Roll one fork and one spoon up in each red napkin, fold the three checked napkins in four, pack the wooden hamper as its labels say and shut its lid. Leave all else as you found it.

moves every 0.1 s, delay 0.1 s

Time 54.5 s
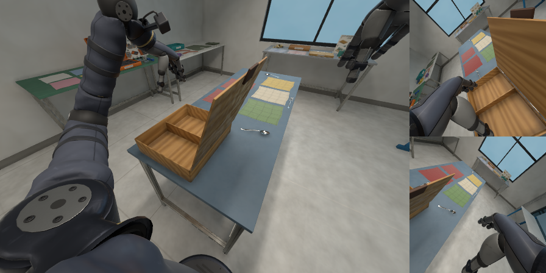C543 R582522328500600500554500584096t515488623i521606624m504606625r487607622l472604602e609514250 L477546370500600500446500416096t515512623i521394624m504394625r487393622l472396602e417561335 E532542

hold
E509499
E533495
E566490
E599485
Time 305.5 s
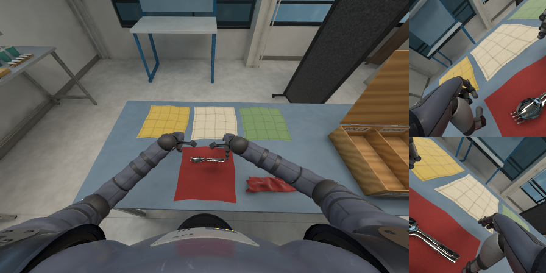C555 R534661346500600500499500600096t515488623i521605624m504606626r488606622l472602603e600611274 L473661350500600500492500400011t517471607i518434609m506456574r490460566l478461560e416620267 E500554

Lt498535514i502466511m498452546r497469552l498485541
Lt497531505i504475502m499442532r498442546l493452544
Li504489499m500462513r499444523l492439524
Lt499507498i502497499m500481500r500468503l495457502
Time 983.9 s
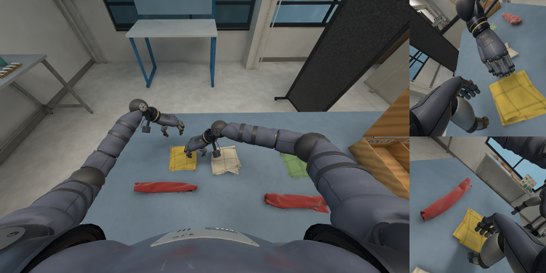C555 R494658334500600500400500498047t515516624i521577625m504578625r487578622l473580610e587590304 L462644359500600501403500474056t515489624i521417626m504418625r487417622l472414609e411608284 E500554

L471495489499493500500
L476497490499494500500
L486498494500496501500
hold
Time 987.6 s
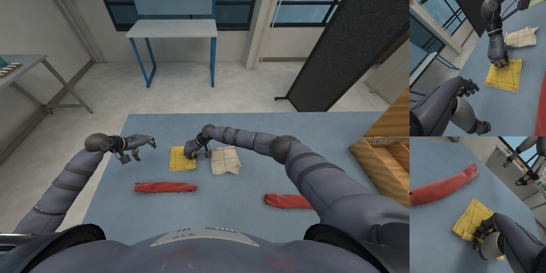C555 R489674340511599501401511491002t517543621i521559624m504561624r487560622l472562610e570595305 L434645332500600500440500420075t515498624i521409626m504408625r487408622l472407608e390609241 E500554

R496500499501500491500t500505498i500495498m500496499r500497500l500497500
R497500500501500494500t500506498
R498500500500500499500
R499501500500500503500r500499500
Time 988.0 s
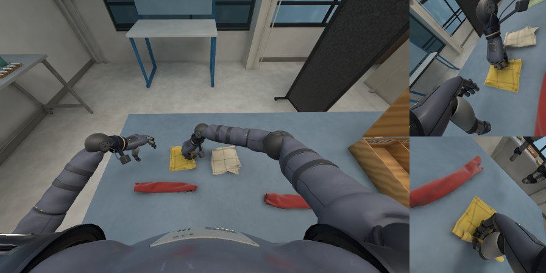C555 R488674340522598502403522492000t517543621i521558624m504559624r487557622l472559610e564592308 L434645332500600500440500420075t515498624i521409626m504408625r487408622l472407608e390609241 E500554

R500501500500500506500i499495499l500499500
R500501499499500508500
R500501499499500507500t500506498m500497500
R500501500i500494499r500499500
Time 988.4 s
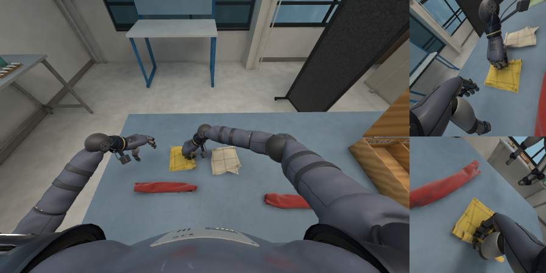C555 R487674340513599501401513492000t516543621i520558624m504559624r487556622l472558610e566594306 L434645332500600500440500420075t515498624i521409626m504408625r487408622l472407608e390609241 E500554

Ri500494498l500499500
Rt501508497m500497499r500498500
Ri500494498l500498500
Rm500497499
hold
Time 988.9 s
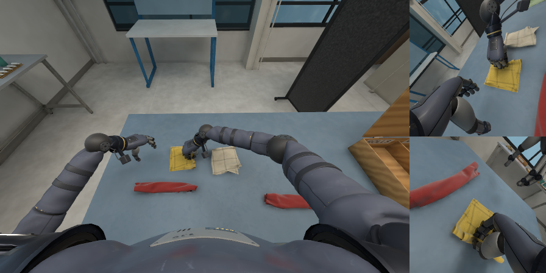C555 R487674340512599501401512492000t516543621i521557624m504558625r487555622l472557610e567595306 L434645332500600500440500420075t515498624i521409626m504408625r487408622l472407608e390609241 E500554

R500500500
R500499500i500493498
R500496500500500501500m500497499
R500493500500500502500t500509497m500496499
R499490500500500503500r500499500
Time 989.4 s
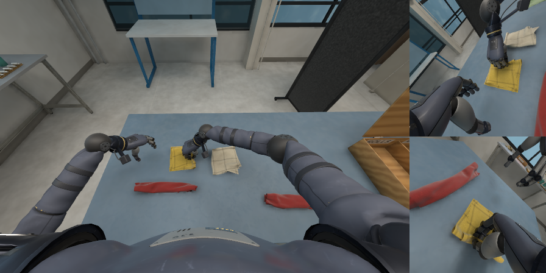C555 R487674340511599501401511492000t516542622i521557625m504558625r487554622l472556610e568595305 L434645332500600500440500420075t515498624i521409626m504408625r487408622l472407608e390609241 E500554

R499487500500500504500t500510497l500499500
R499486500499500505500i499492497
R499487500499500505500m500496498r500499500
R498488500499500504500t500510496i499491497
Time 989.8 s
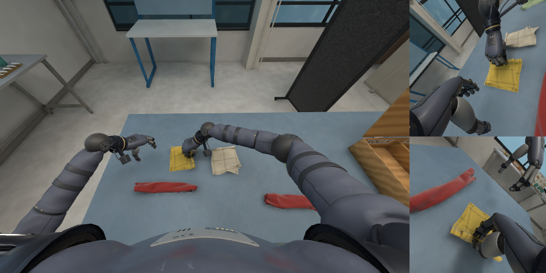C555 R486669340507600501401507492000t516543622i521557625m504557625r487553622l472555610e571594306 L434645332500600500440500420075t515498624i521409626m504408625r487408622l472407608e390609241 E500554

R499489500500500503500l500499500
R500492500500500503500
hold
hold
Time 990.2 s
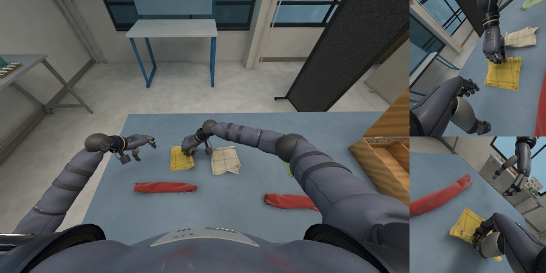C555 R486664340500600500400500492000t516543622i521558625m503557625r487553622l472554610e574593305 L434645332500600500440500420075t515498624i521409626m504408625r487408622l472407608e390609241 E500554

hold
hold
R496492500e499493505
R493484500
R492479500
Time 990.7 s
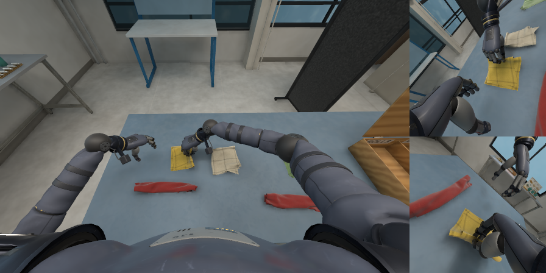C555 R485663340500600500400500492000t516543622i521558625m503557625r487553622l472554610e574592306 L434645332500600500440500420075t515498624i521409626m504408625r487408622l472407608e390609241 E500554

R492478499
R494475499
R496473499
R499471500500503500500
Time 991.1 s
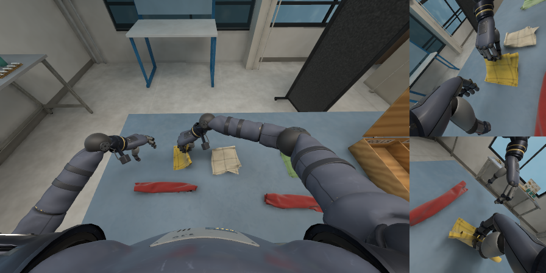C555 R482653340500600500400500491000t516543622i521558625m503557625r487553622l472554610e574588309 L434645332500600500440500420075t515498624i521409626m504408625r487408622l472407608e390609241 E500554

R502468500500506500500
R506465499499508500500e515479506
R508463499499509500500
R510466500500510500500
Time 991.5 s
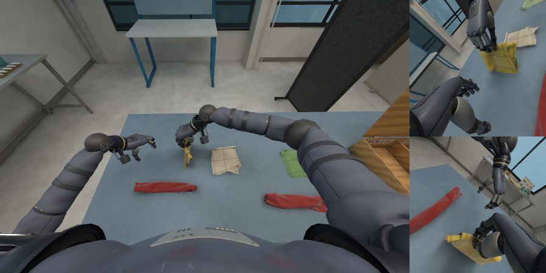C555 R482639339500600500400500499000t516543622i521558625m503557625r487553622l472554610e579581311 L434645332500600500440500420075t515498624i521409626m504408625r487408622l472407608e390609241 E500554

R511470499500511500500
R513475499500512500500
R515480499500513500500
R517483499500514500500m501495498
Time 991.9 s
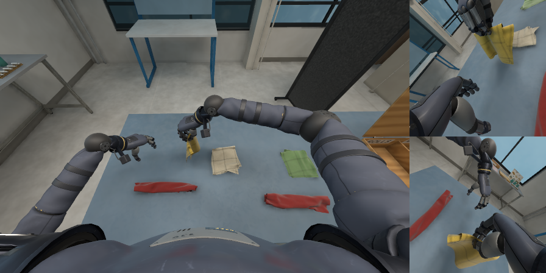C555 R487626339500600500401500515000t516543622i521558625m503557625r487553622l472554610e586574311 L434645332500600500440500420075t515498624i521409626m504408625r487408622l472407608e390609241 E500554

R518484499499515500500
R520485500499515500500
R521486500500515499500
R523487499500515499500
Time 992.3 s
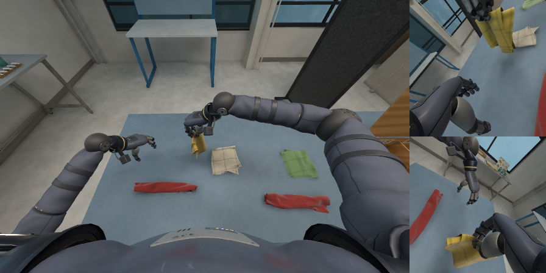C555 R495619339499600500407499536000t516543622i521558625m504557625r487553622l472554610e595570309 L434645332500600500440500420075t515498624i521409626m504408625r487408622l472407608e390609241 E500554

R524488499500515500500
R525490500500515500500e521492490
R525490500500514500500
R525491500500514500500
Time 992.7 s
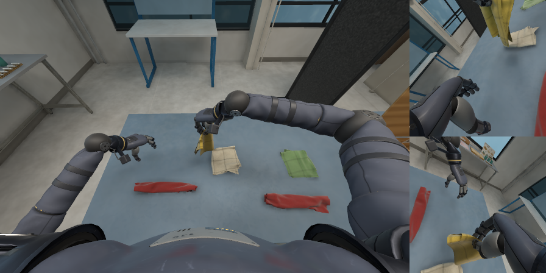C555 R504615338500600500416500554000t516543622i521558625m504557625r487553622l472554610e603568305 L434645332500600500440500420075t515498624i521409626m504408625r487408622l472407608e390609241 E500554

R524492500499515499500
R524493500499515499500
R523493500500514500500
R523494501500514500500r500499500
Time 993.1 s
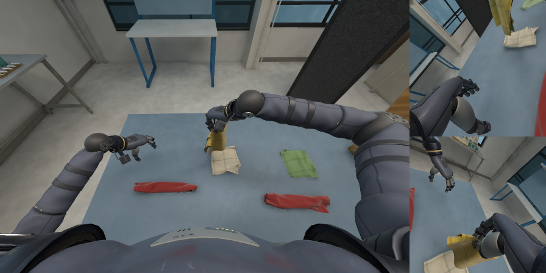C555 R516610339500600500432500573000t515543622i521558625m504557625r487553622l472554610e611566300 L434645332500600500440500420075t515498624i521409626m504408625r487408622l472407608e390609241 E500554

R523495501500514500500
R522495502500514499500
R522495502500513499500t502511496
R522495502500512500500
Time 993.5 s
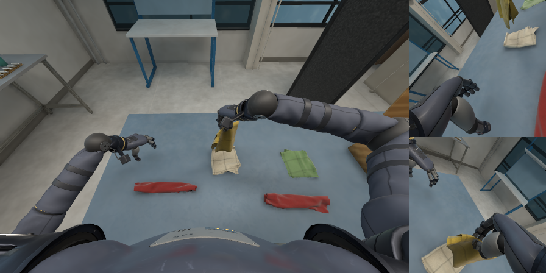C555 R524608339499600500446500584000t515543622i521558625m504557625r487552622l472554610e616565295 L434645332500600500440500420075t515498624i521409626m504408625r487408622l472407608e390609241 E500554

R521496502500512500500
R520497502500512500500e507493493
R519497503500512500500e508494493
R519497503500511499500
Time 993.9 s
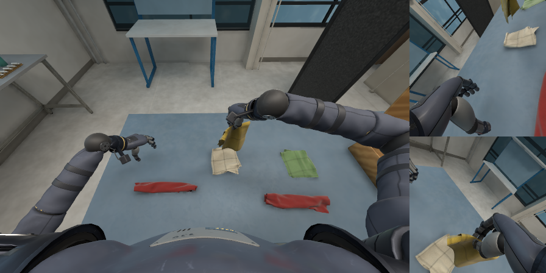C555 R534606340500600500463500593000t515543622i521558625m504557625r487552622l472554610e621563291 L434645332500600500440500420075t515498624i521409626m504408625r487408622l472407608e390609241 E500554

R518498502500510499500
R516498502500509500500
R515499502500508500500
R514499502500508500500
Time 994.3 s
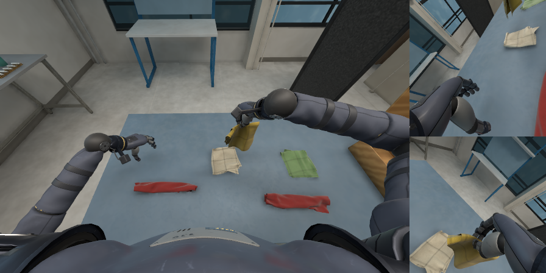C555 R542605341500600500480500598000t515543622i521558625m504557625r487552622l472554610e624562288 L434645332500600500440500420075t515498624i521409626m504408625r487408622l472407608e390609241 E500554

R512499502500507500500
R507500501
hold
R500500500
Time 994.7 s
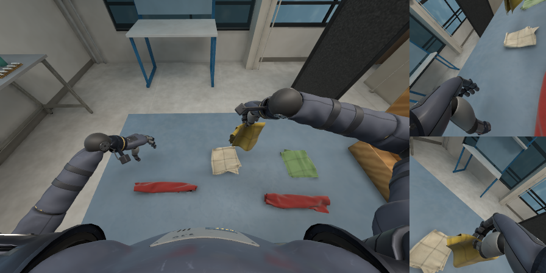C555 R547605341500600500489500599000t515543622i521558625m504557625r487552622l472554610e625562286 L434645332500600500440500420075t515498624i521409626m504408625r487408622l472407608e390609241 E500554

hold
hold
R500499500500501500500
hold
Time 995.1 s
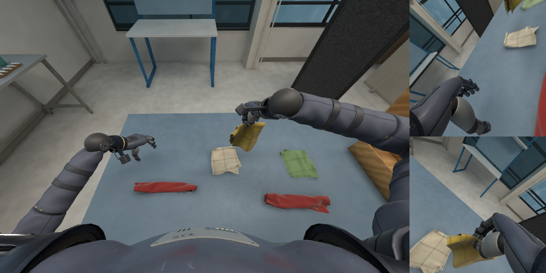C555 R547605341500600500489500599000t515543622i521558625m504557625r487552622l472554610e625562285 L434645332500600500440500420075t515498624i521409626m504408625r487408622l472407608e390609241 E500554

R500500500 L503499500501501499500
L508498501502503497500
L515496501505505495500
L523493501508507492500e502502496
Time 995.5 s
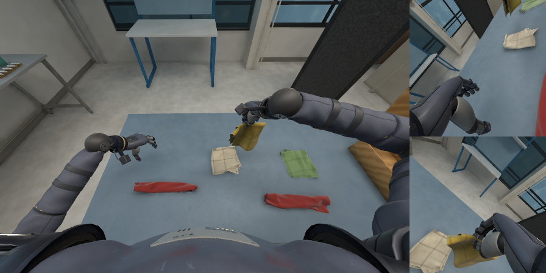C555 R547605342500600500490500599000t515543622i521558625m504557625r487552622l472554610e625562286 L435644332501600501439501421075t515498624i521409626m504408625r487408622l472407608e390609241 E500554

L529490501510508489500e502502495
L533486502513509487500e504503494
L537481503515509484500e507506492
L538475503518507482500e508506491
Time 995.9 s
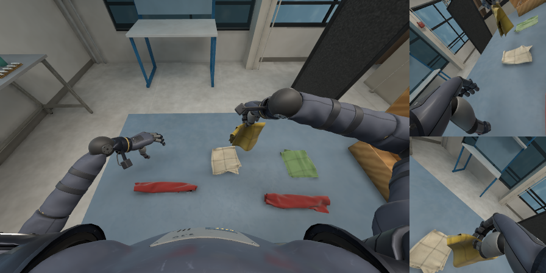C555 R547605342500600500490500599000t515543622i521558625m504557625r487552622l472554610e625562286 L448640333517597515431523431075t515498624i521409626m504408625r487408622l472406608e391611239 E500554

L536470504520504481500e508506489
L531466504521501480500e508507489
L524463506521496479500e509508488
L516461508520491479500e511508486
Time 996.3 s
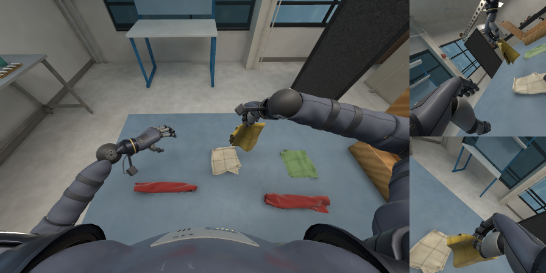C555 R547605342500600500490500599000t515543622i521558625m504557625r487552622l472554610e625562286 L464627336544581539438559448075t515498624i521409626m504408625r487408622l472406608e395614235 E500554

L505463510518485480500e512507486
L494469510515480482500e512507484
L485477509510476485500e512506483
L477488508504473488500e512505483
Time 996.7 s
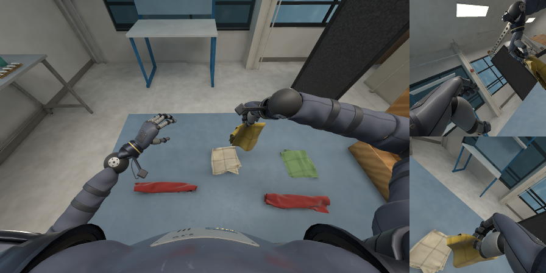C555 R547605342500600500490500599000t515543622i521558625m504557625r487552622l472554610e625562286 L468612340554556563465583457075t515498624i521409626m504408625r487408622l472406608e399616229 E500554

L472501505498472491500e513505482
L469516500491472495500e512505482
L471529494484474498500e511503482
L476539487478478501500e511502483
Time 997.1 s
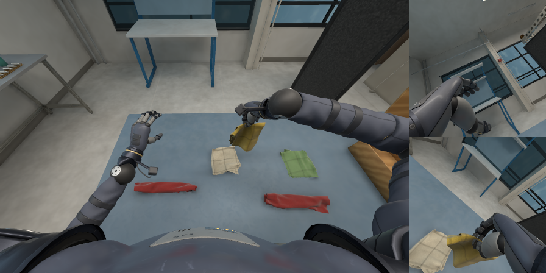C555 R547605342500600500490500599000t515543622i521558625m504557625r487552622l472554610e625562286 L455610344528549583500586449075t515498624i521409626m504408625r487408622l472406608e403618222 E500554

L482546479474482503500e510501484
L489550471471487504500e509501484
L496549465470492504500e508500485
L502546461470497504500e508500487
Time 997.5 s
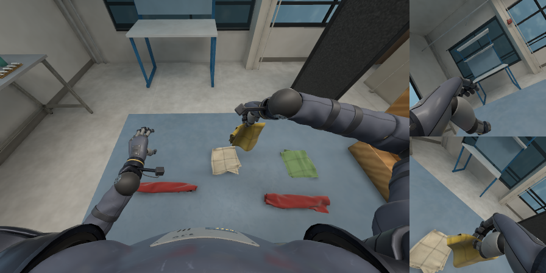C555 R547605342500600500490500599000t515543622i521558625m504557625r487552622l472554610e625562286 L446627336507573568514567427075t515498624i521409626m504408625r487408622l472406608e408618215 E500554

L507540459471501504500e507500489
L509534458473504503500e506499490
L510526461477506502500e505499492
L510521465480506502500e504499493
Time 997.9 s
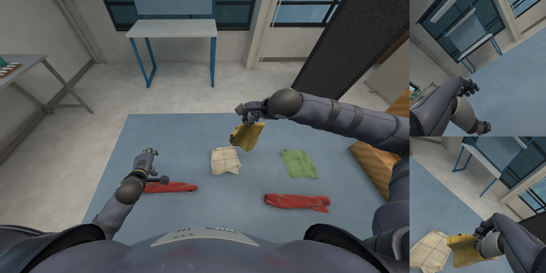C555 R547605342500600500490500599000t515543622i521558625m504557625r487552622l472554610e625562286 L447647318501595531513531406075t515498624i521409626m504408625r487408622l472406608e411618209 E500554

L509515472484506501500e503499496
L507510479488505500500e502499497
L505506486493503500500e501500498
L503502494497502500500e501501499
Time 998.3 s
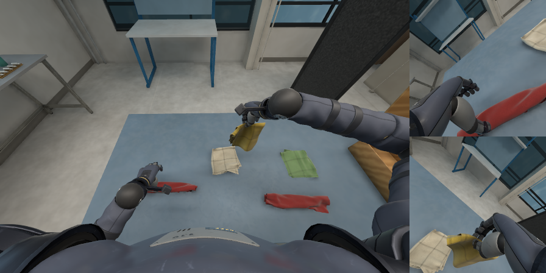C555 R547605342500600500490500599000t515543622i521558625m504557625r487552622l472554610e625562286 L451656302500600503503503400075t515498624i521409626m504408625r487408622l472406608e412618206 E500554

Le500501501
hold
hold
L500501500t500499500i500499500m500501500l500501500
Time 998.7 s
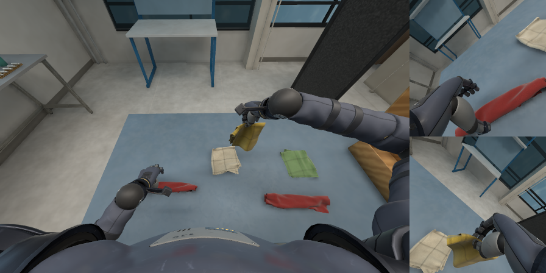C555 R547605342500600500490500599000t515543622i521558625m504557625r487552622l472554610e625562286 L452656300500600500501500400075t515498624i521409626m504408625r487408622l472406608e412618206 E500554

L500504499t500497500i499500500r500501500
L501508498t501493501i499502500m500502500r500503500l500502501
L502512498500499500500t500499500i500499500m501500500
L503514498t500496500i500501500m500502500r500503500l500503501
